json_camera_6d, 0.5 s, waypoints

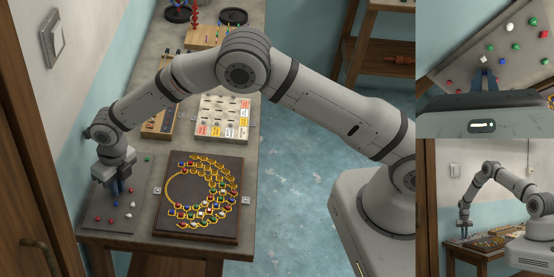R -232 131 1236, -4 71 71, 59 -55 59, 12. Base. Camera 995, 3 -71 -70
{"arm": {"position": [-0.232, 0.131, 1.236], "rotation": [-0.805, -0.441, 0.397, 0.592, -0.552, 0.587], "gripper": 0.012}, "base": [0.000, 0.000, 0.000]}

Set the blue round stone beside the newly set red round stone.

{"arm": {"position": [-0.188, 0.098, 1.225], "rotation": [-0.805, -0.441, 0.397, 0.592, -0.552, 0.588], "gripper": 0.000}, "base": [0.000, 0.000, 0.000]}
